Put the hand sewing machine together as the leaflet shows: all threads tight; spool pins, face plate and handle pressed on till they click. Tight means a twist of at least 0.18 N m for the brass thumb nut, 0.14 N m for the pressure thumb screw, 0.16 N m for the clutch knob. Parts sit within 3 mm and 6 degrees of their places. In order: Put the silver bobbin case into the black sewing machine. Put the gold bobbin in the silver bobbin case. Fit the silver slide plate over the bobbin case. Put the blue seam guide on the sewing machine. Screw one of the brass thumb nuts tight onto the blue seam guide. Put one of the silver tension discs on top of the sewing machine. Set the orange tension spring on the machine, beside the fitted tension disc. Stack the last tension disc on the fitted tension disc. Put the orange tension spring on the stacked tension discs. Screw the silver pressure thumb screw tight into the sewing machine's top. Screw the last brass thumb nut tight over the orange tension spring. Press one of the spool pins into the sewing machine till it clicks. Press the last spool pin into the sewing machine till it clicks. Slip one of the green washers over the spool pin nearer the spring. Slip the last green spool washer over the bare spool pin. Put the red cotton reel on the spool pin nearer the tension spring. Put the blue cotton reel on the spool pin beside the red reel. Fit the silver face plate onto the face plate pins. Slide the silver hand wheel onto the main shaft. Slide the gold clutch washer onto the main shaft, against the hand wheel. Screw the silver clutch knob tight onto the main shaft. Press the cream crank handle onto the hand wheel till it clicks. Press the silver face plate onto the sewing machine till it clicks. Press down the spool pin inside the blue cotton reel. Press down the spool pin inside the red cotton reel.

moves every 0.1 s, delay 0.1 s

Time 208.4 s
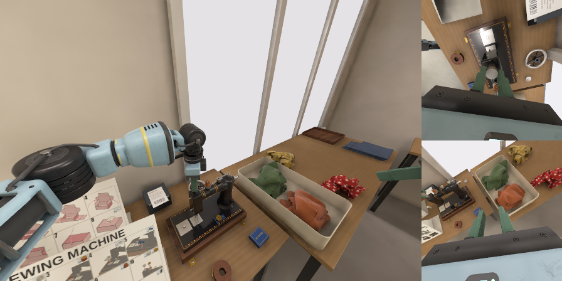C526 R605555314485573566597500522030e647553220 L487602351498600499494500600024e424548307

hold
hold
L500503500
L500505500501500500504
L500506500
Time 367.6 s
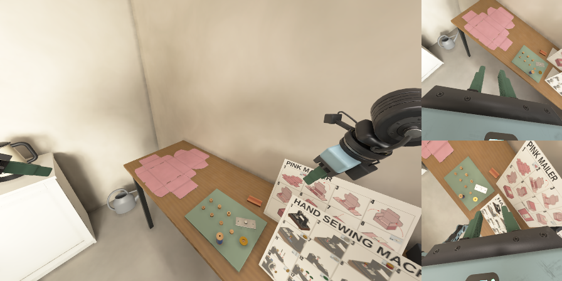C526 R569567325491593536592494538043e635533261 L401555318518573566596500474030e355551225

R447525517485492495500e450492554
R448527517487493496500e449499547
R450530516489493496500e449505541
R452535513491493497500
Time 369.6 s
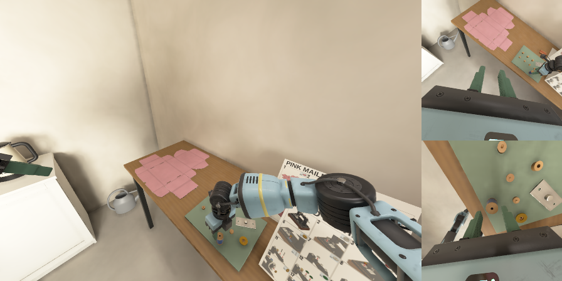C526 R511649335500600500579500561043e576565304 L401555318518573566596500474030e355551225

R500516500500500499500
R500519500
R500516501
R500510500
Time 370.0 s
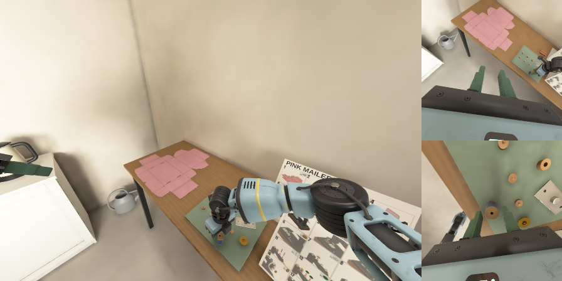C526 R511656335501600500579500561043e574569303 L401555318518573566596500474030e355551225

R500505500
hold
hold
R500500500500501500483
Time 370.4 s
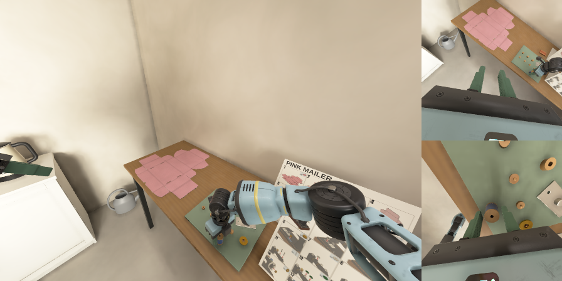C526 R511657335501600500579500561043e573570303 L401555318518573566596500474030e355551225

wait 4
R500500500500500500496
hold
hold
R501490499500501500500
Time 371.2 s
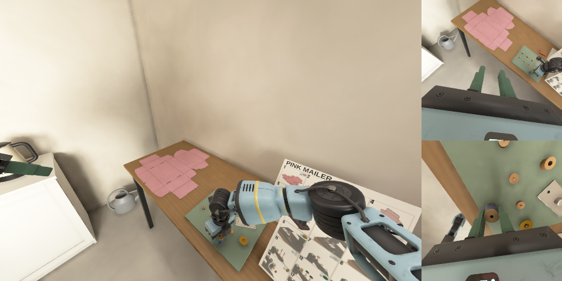C526 R511658335501600500580500560029e573570303 L401555318518573566596500474030e355551225

R504479498500503500500
R513470493500507500500
R523467485499511500500e531474498
R533464479499514500500
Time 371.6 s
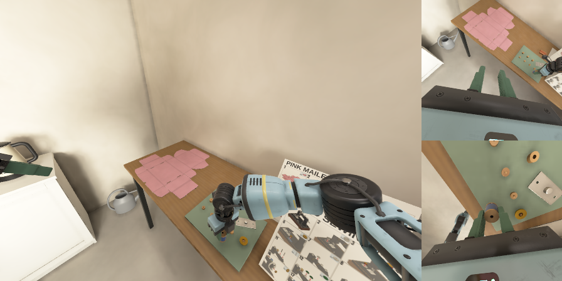C526 R516646331500600500586500552029e582562303 L401555318518573566596500474030e355551225

R540462475500516500500
R543463473500517500500
R545465472499516500500
R545468471499515500500
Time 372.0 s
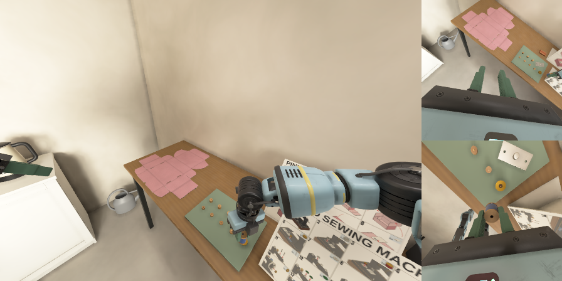C526 R535629320500600501595500530029e604551295 L401555318518573566596500474030e355551225

R546469471499515500500
R546469470499515500500e545482463
R547470470499514499500
R547471469499514499500
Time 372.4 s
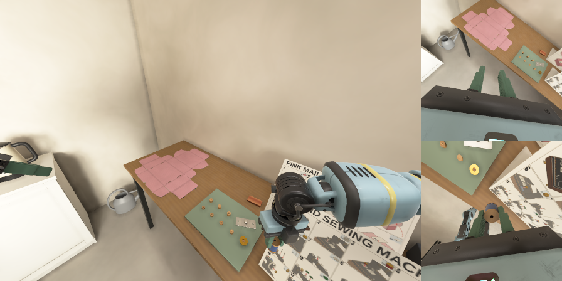C526 R555615307500600501600500508029e625543279 L401555318518573566596500474030e355551225

R547472469499513500500
R548474469499512500500
R548475469499512500500
R548475469499511499500
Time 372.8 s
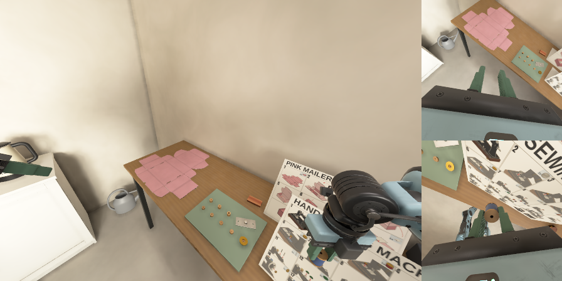C526 R573605294500600501600500491029e638543259 L401555318518573566596500474030e355551225

R549476468499511499500
R550477468499511500500
R550478468499511500500
R551480468499511499500
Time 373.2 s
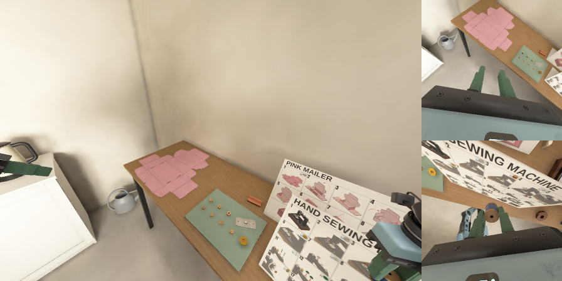C526 R597593279500600500596500472029e648554222 L401555318518573566596500474030e355551225

R551481468499511499500
R551482467500511500500
R552484467500512500500e487508446
R553486467499512500500e485492448
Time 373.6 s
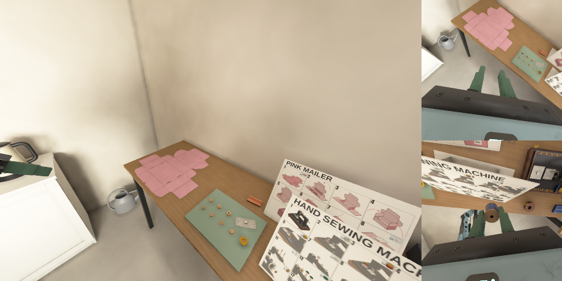C526 R619586264500600501590501456029e643562198 L401555318518573566596500474030e355551225

R554486467499513500500e482480451
R554488467499514499500e480473454
R555489467500515499500e478466460
R556491468500516499500e478459466
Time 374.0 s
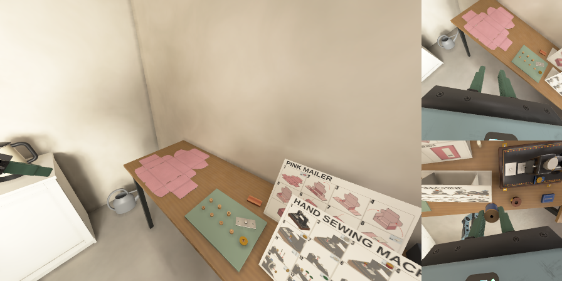C526 R643580250499600500578501438029e635551177 L401554318518573566596500474030e355551225

R556494468500516499500e479455476
R556495469500517499500e484465486
R556497469499518499500e493483496
R557500470499519499500e500495503
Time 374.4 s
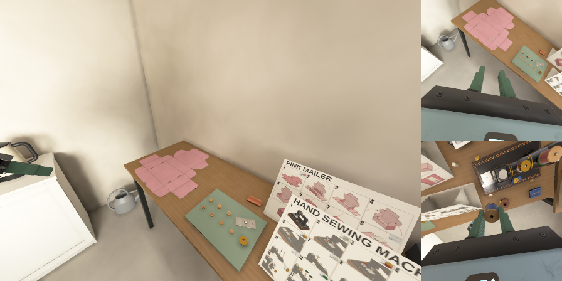C526 R667578236499600500560500420029e628537171 L401555318518573566596500474030e355551225

R558502471500520499500e505498508
R558504472500521499500e510499513
R557505473499521499500e513500518
R554507476499520499500e516501524
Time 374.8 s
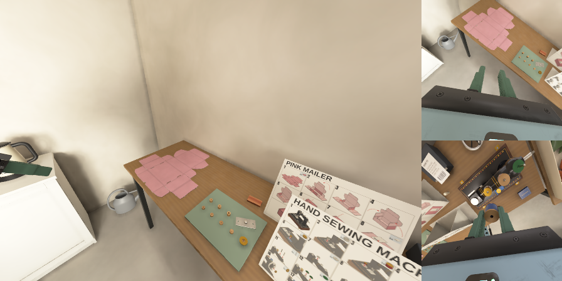C526 R689579225499600500535500406029e630537174 L401554318518573566596500474030e355552225

R551508478499520499500e518503529
R542510483499517499500
R530511488499512499500
R518508493499507499500
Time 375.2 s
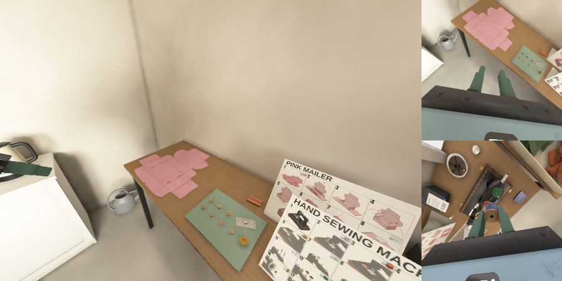C526 R709583215500600500507500400029e638538187 L401554318518573566596500474030e354551225

R507504498
R502501500500501500500
hold
hold
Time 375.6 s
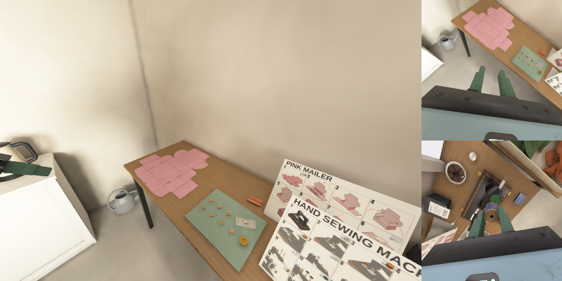C526 R712583214500600499504499400029e640539189 L401555318518573566596500474030e355551225

R499504497
R499508494
R499508493
R499506494
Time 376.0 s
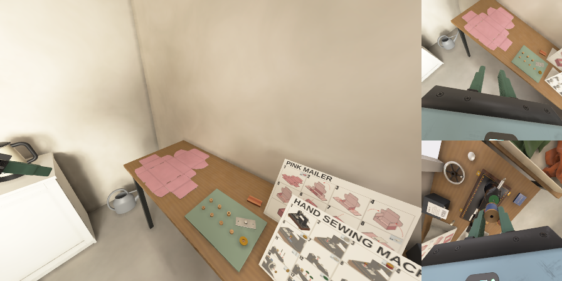C526 R711586212500600499505499400029e639539188 L401555318518573566596500474030e355551225

R500503496
R500502499
R500501500
hold
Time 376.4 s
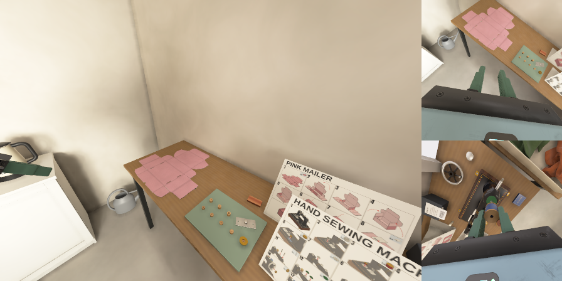C526 R711587212500600499505499400029e639540187 L401555318518573566596500474030e355551225

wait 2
R500500500500500501500
R500501500
R500503500
R500506500
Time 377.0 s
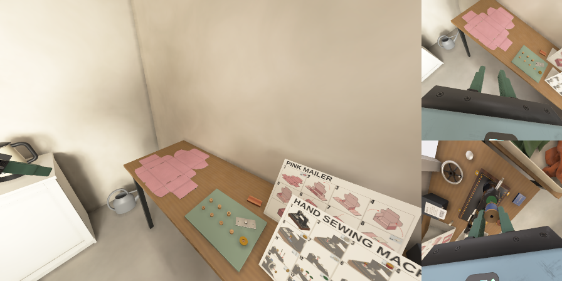C526 R711587211499600499505500400029e639540187 L401555318518573566596500474030e355551225

R500513500
R500520500
R500523500
R500520500
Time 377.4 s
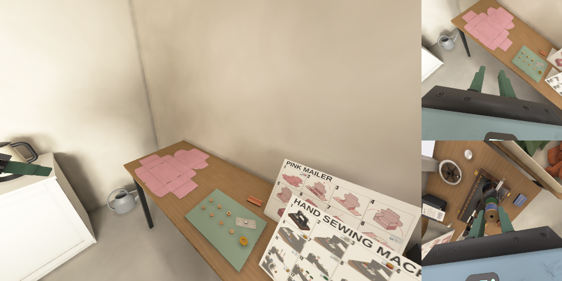C526 R711594211499600499505499400029e639542187 L401555318518573566596500474030e355551225

R499512500
hold
hold
hold
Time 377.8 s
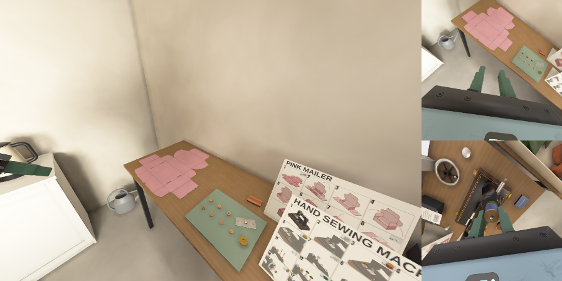C526 R711599211499600499505500400029e639543186 L401555318518573566596500474030e355551225

R500500500500500500510
R500500500500500500506
hold
hold
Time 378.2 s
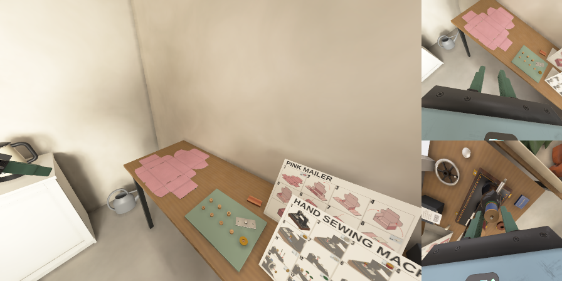C526 R711599211499600499505500400035e639543186 L401555318518573566596500474030e355551225

R500498500
R500490500
R500482501e500497501
R496478504
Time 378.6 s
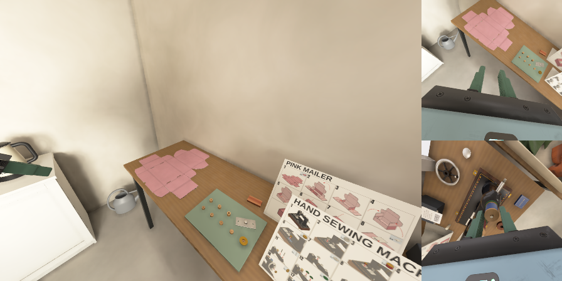C526 R711596211499600499505500400035e639542186 L401554318518573566596500474030e354551225

R491477510
R483476522
R476477533
R472481540e498494498
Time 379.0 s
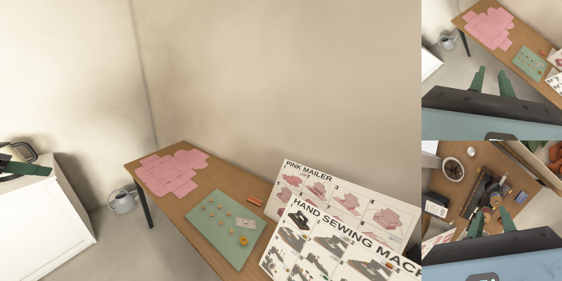C526 R706585219499600499505499400035e637538185 L401555318518573566596500474030e355551225

R471486544e501498503
R472491546e503499507
R472494547e506499512
R472492546e507500514
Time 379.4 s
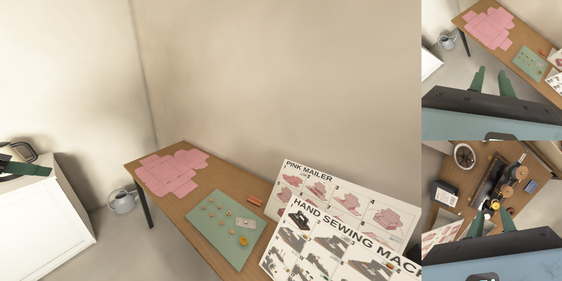C526 R693579238500600499505499400035e638537187 L401555318518573566596500474030e355551225

R473491543
R478491535e505495515
R484492524e502491511
R492495512e501493506
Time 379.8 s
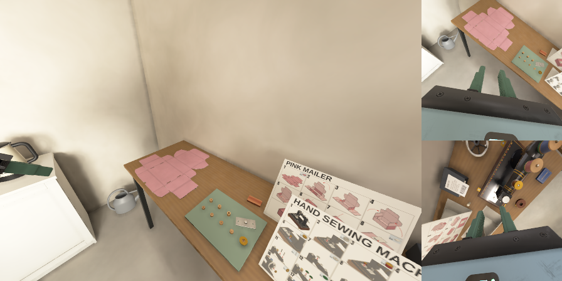C526 R683576254500600499504499400035e640536192 L401555318518573566596500474030e355551225

hold
hold
hold
hold
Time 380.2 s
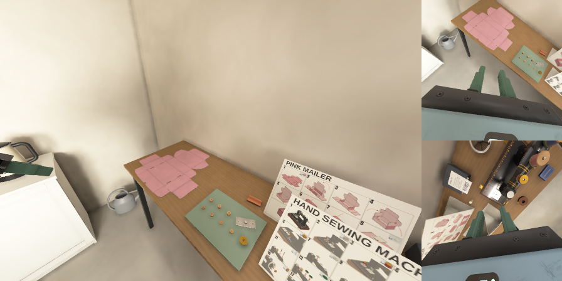C526 R681575257499600499505499400035e640535194 L401555319518573566596500474030e355551225

hold
B499501502
B497506508
B495512516
B492518524
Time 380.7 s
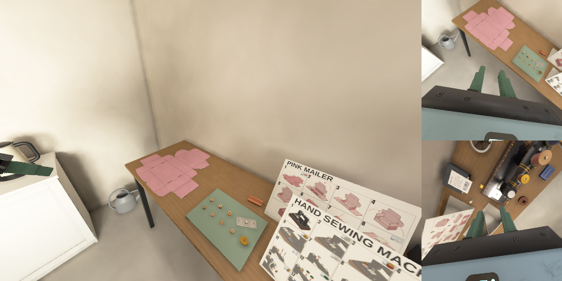C526 R681576257499600499505499400035e639535195 L401555319518573566596500474030e353551223

B489523531
B487528537
B485531541
B484533544
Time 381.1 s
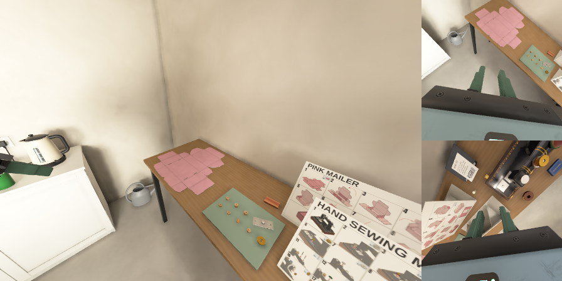C526 R681575257499600499505499400035e639535196 L401555319518573566596500474030e352551221

B484533546
B484533545
B484531543
B486529540
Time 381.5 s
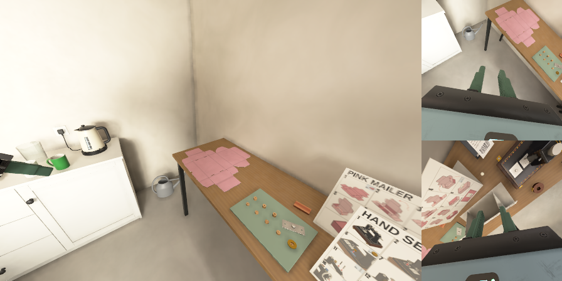C526 R681575257499600499505499400035e639535195 L401555319518573566596500474030e353551222

B488525535
B490521528
B493515520
B496509512
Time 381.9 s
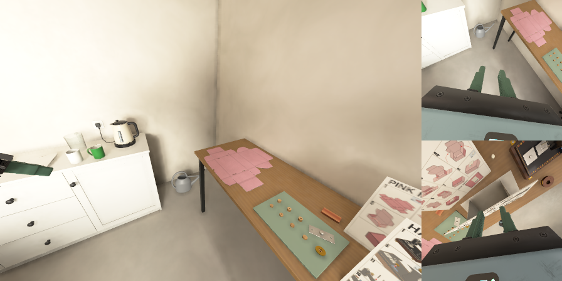C526 R681575257499600499505499400035e641535195 L401555319518573566596500474030e354551224

hold
hold
hold
hold
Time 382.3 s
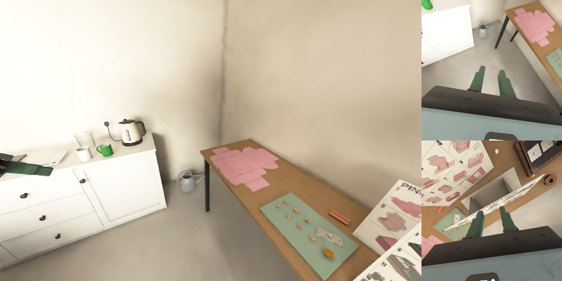C526 R681575257499600499505499400035e640535194 L401555319518573566596500474030e354551225

hold
hold
hold
hold
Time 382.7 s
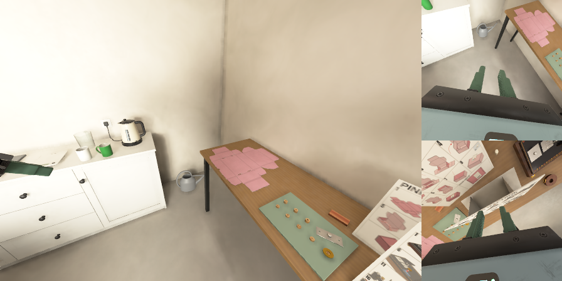C526 R681575257499600499505499400035e641535194 L401555319518573566596500474030e355551225

R489504508500500500494
R476508517
R465513526499500499500
R459516531499501498500
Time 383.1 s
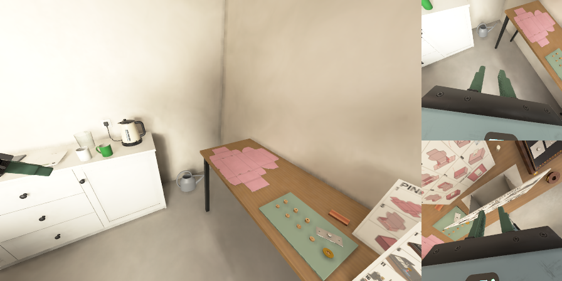C526 R674578262500600499504499400029e641535195 L401555319518573566596500474030e355551225

R457518534499501497500
R456519535499502497500e508510521
R458520534499502496500e510515529
R459521535498503494500
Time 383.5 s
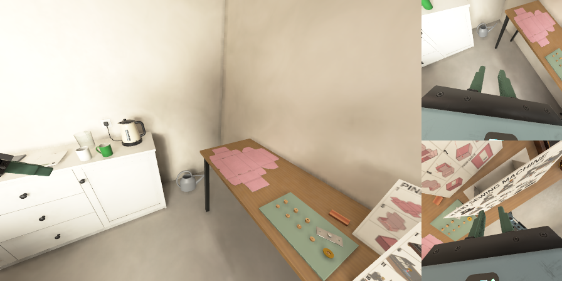C526 R655586277505600497502497400029e644539204 L401555318518573566596500474030e355551225

R462523536498504492500
R463526537497504490500
R466527537497504489500
R470529538497505488500
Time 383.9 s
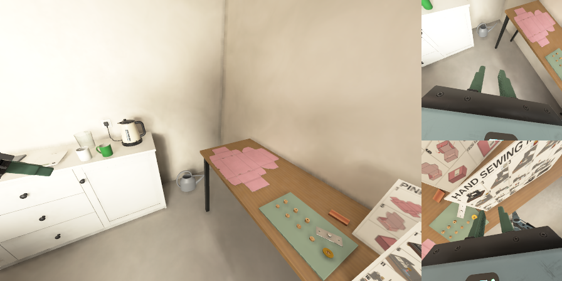C526 R639596294518598492496493400029e647551227 L401555319518573566596500474030e355551225

R475532538497506486500
R478535538497506484500
R482538538497505484500e477531557
R487539538497505483500e474519552
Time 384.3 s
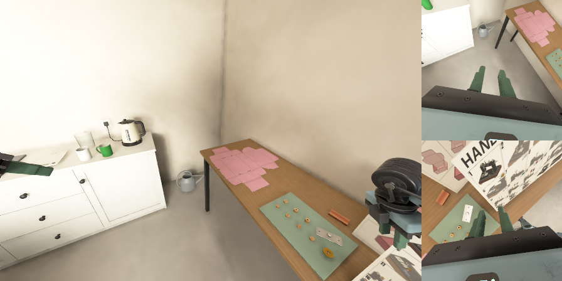C526 R628611310538591485485490402029e640569253 L401555319518573566596500474030e355551225

R493541537498506482500e471513550
R498543535498505483500e469507547
R503546533498505483500e465507545
R508544532500505482500e461514540
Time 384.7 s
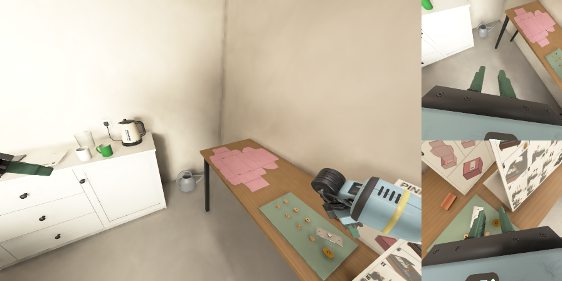C526 R625630326558578477474491404029e626573275 L401555319518573566596500474030e355551225

R510540527500503484500
R511536521500502487500
R511532517500502489500
R510528513500502491500
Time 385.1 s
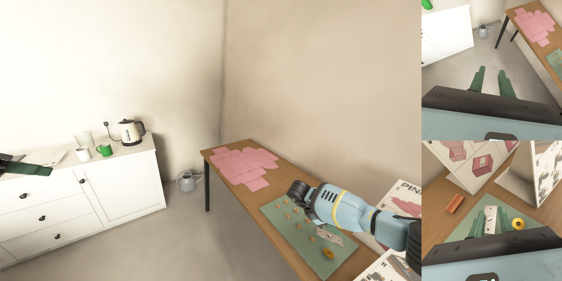C526 R629647338573562473467497406029e608583287 L401555319518573566596500474030e355551225

R508522509500501493500
R505511504
hold
hold
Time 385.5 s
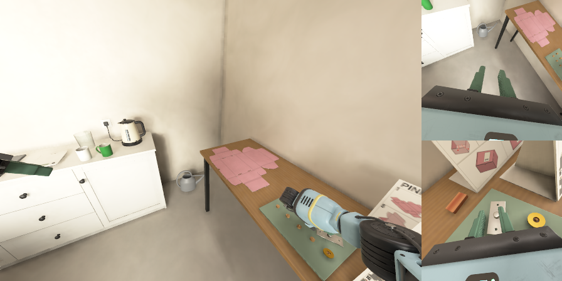C526 R631654341578556471465500406029e600587290 L401555319518573566596500474030e355551225

hold
hold
R502506495500503500500
R504511491500505500500
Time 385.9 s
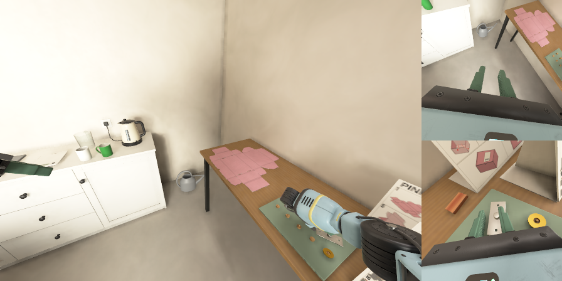C526 R632654341578556471465500406029e599588290 L401555319518573566596500474030e355551225

R503512493
R501511497500501500500
R500509499
R500505501
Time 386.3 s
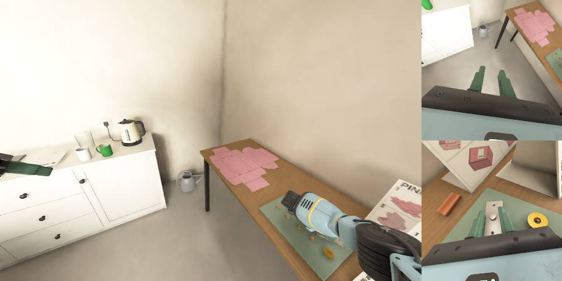C526 R633660338576556468461500408029e596590290 L401555319518573566596500474030e355551225

hold
hold
hold
R500502500500500500479
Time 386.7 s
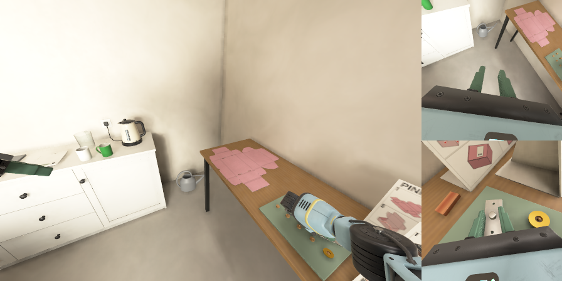C526 R633660338576556467461500408029e596591290 L401555319518573566596500474030e355551225

hold
hold
hold
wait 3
Re502495502
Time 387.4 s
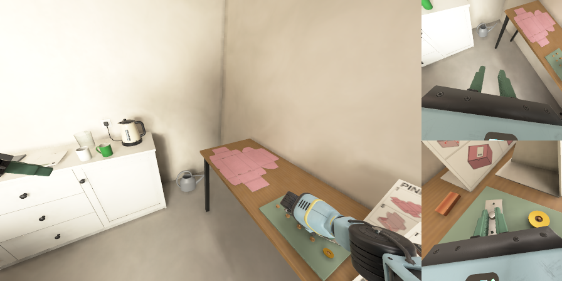C526 R633660338577555467461500408015e595591290 L401555319518573566596500474030e355551225

hold
Re500492503
R500501500
Re498492504
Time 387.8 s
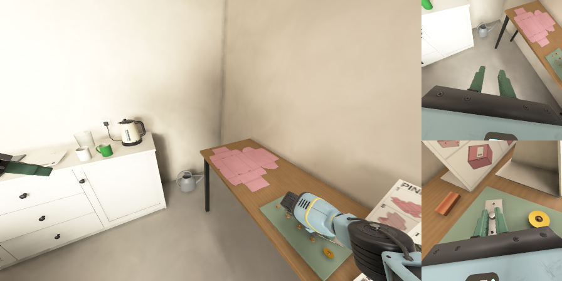C526 R633660338577555467461500408015e595588292 L401555318518573566596500474030e355551225

hold
R500498500e502490503
R501488500499500501500e511484502
R505476501497499503500e518478500
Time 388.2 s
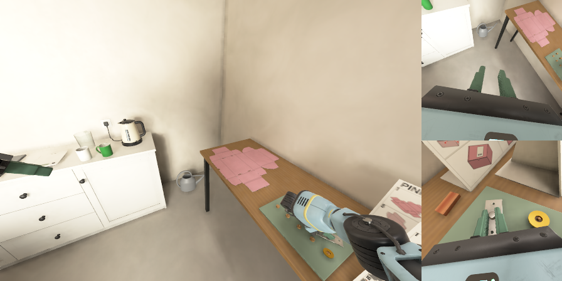C526 R632659338577556468461499408015e597583293 L401555318518573566596500474030e355551225

R510466502494497505500
R518458502490495507500
R526454502488493510500
R533451502487493511500
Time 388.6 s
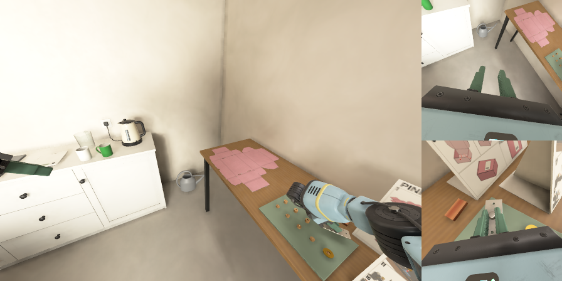C526 R637646339574558466466488407015e604574292 L401555319518573566596500474030e355551225

R537451500488493510500
R538452497489493510500
R539453494489493510500
R540454490490493510500
